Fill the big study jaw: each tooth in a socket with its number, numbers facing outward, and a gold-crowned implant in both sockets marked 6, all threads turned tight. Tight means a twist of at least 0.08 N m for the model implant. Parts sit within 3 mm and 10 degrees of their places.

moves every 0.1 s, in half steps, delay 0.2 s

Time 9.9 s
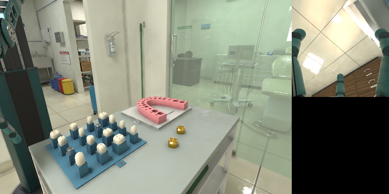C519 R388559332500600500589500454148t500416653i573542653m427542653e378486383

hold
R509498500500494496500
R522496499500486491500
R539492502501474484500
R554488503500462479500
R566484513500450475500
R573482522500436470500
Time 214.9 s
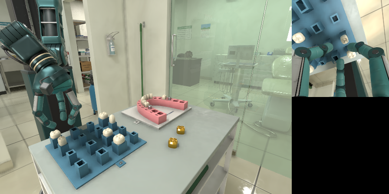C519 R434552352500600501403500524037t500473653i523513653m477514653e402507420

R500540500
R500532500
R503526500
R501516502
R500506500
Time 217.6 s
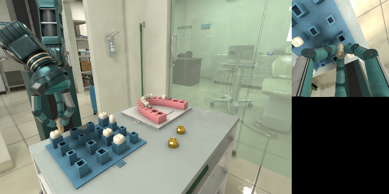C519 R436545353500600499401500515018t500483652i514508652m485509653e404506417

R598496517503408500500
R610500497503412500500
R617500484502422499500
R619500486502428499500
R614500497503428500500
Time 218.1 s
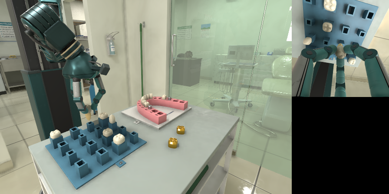C519 R460542358499600499422499438018t500483652i514508652m485509653e419497402

R611498515500424500500
R608498537499418498500
R603500556495412497500
R594500571491408495500
R585500578488406491500
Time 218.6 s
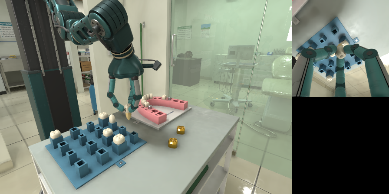C519 R494542363500600498492498400018t500483652i514508652m485509653e446475394

R579500581487404490500
R569500578485404491500
R563500577487404493500
R555500579488404494500
R544500582490404497500
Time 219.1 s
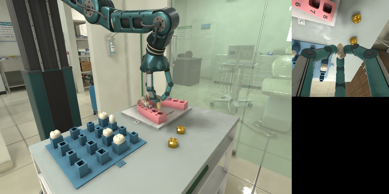C519 R514542384513599491573484433018t500483653i514508652m485509653e463467408

R534500588492404503500
R523500591493404511500
R513500594494404515500
R505500593495406517500
R497500594496406518500
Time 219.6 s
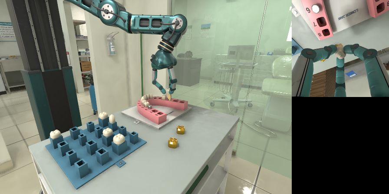C519 R523542406515599497599485509018t500483652i514508652m485509653e469468427

R492500593496406518500
R486500592496404514500
R478500589498402507500
R473504579498406504500
R471510566500412503500
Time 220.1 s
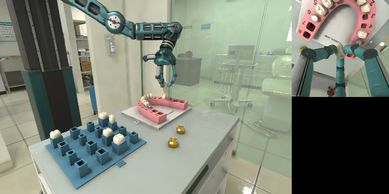C519 R521542431501600500555500584018t500483652i514508652m485509653e462481446

R482520552500424500500
R501534537502444499500i484490491m517489490
R513540523500464500500i484490491m517489490
R510540510500484500500i484490491m517489490
R504532502i484490491m517489490
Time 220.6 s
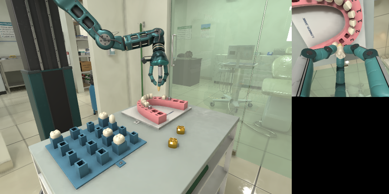C519 R517547446500600499489500599018t500483653i514508652m485509653e450491453

R500524500i484490491m517489490
R498516501i484490491m517489490
Ri484490491m517489490
Ri484490491m516489490
Ri484490491m516489490
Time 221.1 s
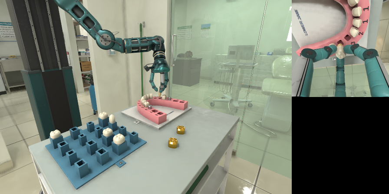C519 R518554447500600499485501599018t500483653i514508652m485509653e450491453

Ri484490491m516489490
R500502497502502499500i484490491m516489490
R500504497504506499500i484490491m516489490
R500508497504508499500i484490491m516489490
R502510499i484490491m516489490
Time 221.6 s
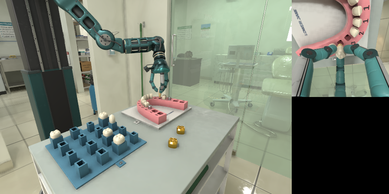C519 R518555447501600501488499599018t500483653i514508652m485509652e451491452

R500510500i484490491m516489490
R500510500i484490491m516489490
R498512501i484490491m516489490
R500512500i484490491m516489490
R500512500i485490491m516489490
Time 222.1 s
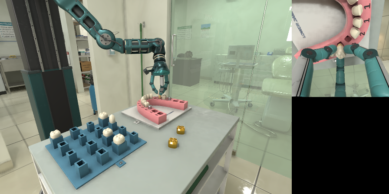C519 R518558447501600502489498599018t500483653i514508652m485509652e451490452

R499510498i485490491m516488490
R500510500i484490491m516488490
R500512500i484490491m516488490
R500510500i485490491m516488490
R500510500i485490491m516488490
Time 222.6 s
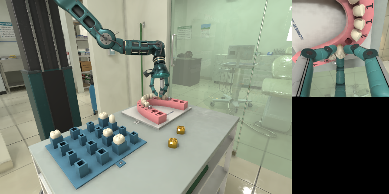C519 R518561447501600502489498599018t500483653i514508652m485509652e452490452

R500510500i485490491m516488490
R500508500i485490491m516488490
Ri485490491m516488490
Ri485490491m516488490
Ri485490491m516488490
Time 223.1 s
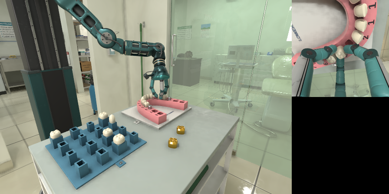C519 R518563447501600502489498599018t500483652i514508652m485509652e452489453

Ri485490491m516488490
Rt500507497i492495496m508494496
Rt500499500i499500500m501500500
R500500500i501500500m499500500
Rt500499500i501501500m499501500
R502500499t500498500i502501500m499501500
Rt500497500i502501500m498501500
Rt500497500i503502500m497502500
Rm498501500
hold
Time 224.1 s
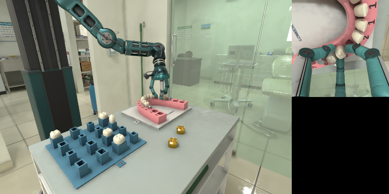C519 R518563447501600502489498599028t500478653i518511653m481511653e452489452

R500492500
R500478500
R497462500t500499500i501501500m499501500
R496444498
R484442482500494500500
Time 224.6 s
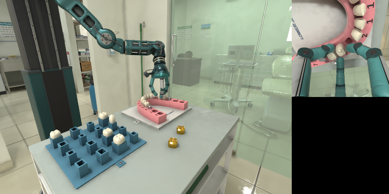C519 R518558447501600502489498599029t500477653i520511653m480512653e451490452

R463450456498486501500
R441468432500482503500
R427486417501478502500
R422498411500476500500
R424500410497474500500
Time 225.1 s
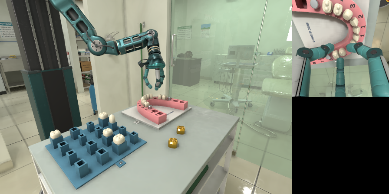C519 R505547431501600502474498597031t500476653i521512653m479512653e437500446

R425500411498474501500
R425502414498476501500
R424502413498476501500
R424500413498476501500
R425500414497476500500
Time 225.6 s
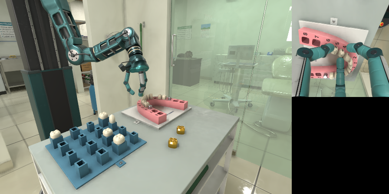C519 R486547410500600501454499589031t500476653i521512653m479512653e416508439

R427502417497476500500
R435510424498480501500
R446522438498484501500
R463534456498488501500
R481542476498492501500
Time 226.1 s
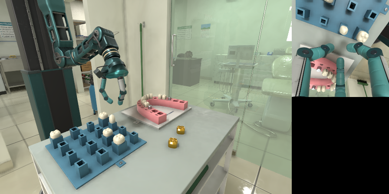C519 R468549388500600501437499578031t500476653i521512653m479512653e405510438

R492542493
R497538500
R500530500
R500522500
R500514500
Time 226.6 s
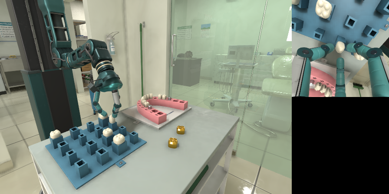C519 R465560385499600500435499576031t500476653i521512653m479512653e402510439

R500508500
hold
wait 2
Rt500506500i495497500m505497500
hold
Rt500506500i495497500m506497500
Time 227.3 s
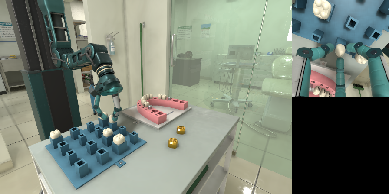C519 R465562385499600500435500576031t500477653i520512653m479512653e402510439

Rt500506499i495497499m506497499
Rt500506500i495497500m506497500
Rt500501499i499499499m502499499
Rt500505497i493496496m508495495
Rt500510494i487492492m514492491
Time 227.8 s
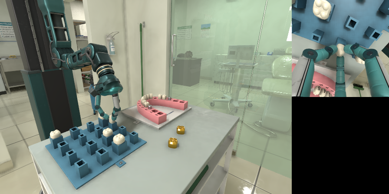C519 R465562385499600500435500576017t500484653i515509653m485508654e402510439

R500500500t500514493i483490490m517490489
Rt500513494m516491491
R500490500
R500476500t500512494
R500460500m516491491
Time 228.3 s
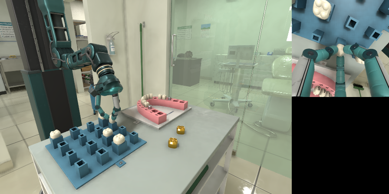C519 R465562385499600500435500576013t500486652i514508652m487508652e402510439

R500444500
R504426505500502500500
R509414511500504500500
R525424531500512500500
R549452563503526500500
